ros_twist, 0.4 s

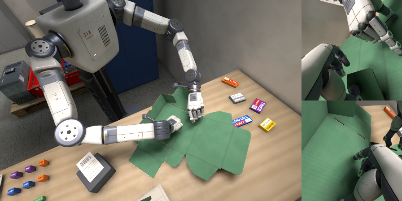R 564 -83 13, -3 1 -100, 12 99 1, 70, tips 15 -12 123, 15 103 124, 6 43 75, -10 40 67, -21 39 60. L 657 11 55, 42 -26 -87, -21 90 -38, 26, tips 16 -18 107, 16 -75 107, 6 -44 74, -10 -40 66, -21 -39 60. Base. Camera 716 -387 726, -39 46 -79, 84 53 -11

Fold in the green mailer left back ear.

right_twist: {linear: {x: 0.000, y: 0.000, z: 0.000}, angular: {x: 0.00, y: 0.00, z: 0.00}}
right_gripper: {position: 0.056}
right_thumb: {thumb_x: 0.000, thumb_y: 0.000, thumb_z: 0.000}
right_index: {index_x: 0.000, index_y: 0.000, index_z: 0.000}
right_middle: {middle_x: 0.000, middle_y: 0.000, middle_z: 0.000}
right_ring: {ring_x: 0.000, ring_y: 0.000, ring_z: 0.000}
right_little: {little_x: 0.000, little_y: 0.000, little_z: 0.000}
left_twist: {linear: {x: 0.011, y: -0.044, z: -0.061}, angular: {x: -0.01, y: 0.03, z: -0.01}}
left_gripper: {position: 0.026}
left_thumb: {thumb_x: 0.000, thumb_y: 0.000, thumb_z: 0.000}
left_index: {index_x: 0.000, index_y: 0.000, index_z: 0.000}
left_middle: {middle_x: 0.000, middle_y: 0.000, middle_z: 0.000}
left_ring: {ring_x: 0.000, ring_y: 0.000, ring_z: 0.000}
left_little: {little_x: 0.000, little_y: 0.000, little_z: 0.000}
cmd_vel: {linear: {x: 0.000, y: 0.000}, angular: {z: 0.000}}
